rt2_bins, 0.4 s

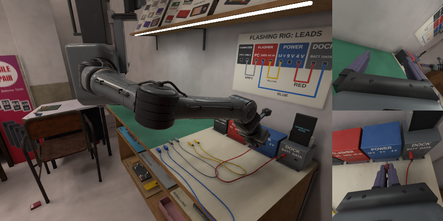R 687 -296 85, 58 39 -71, 56 -83 0, 11. L 411 258 104, 98 -19 -7, -13 -87 47, 94. Base. Camera 255 -880 478, 6 93 -36, 100 -8 -3

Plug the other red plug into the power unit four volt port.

0 146 122 107 129 129 110 255 128 128 128 128 128 128 0 128 128 128
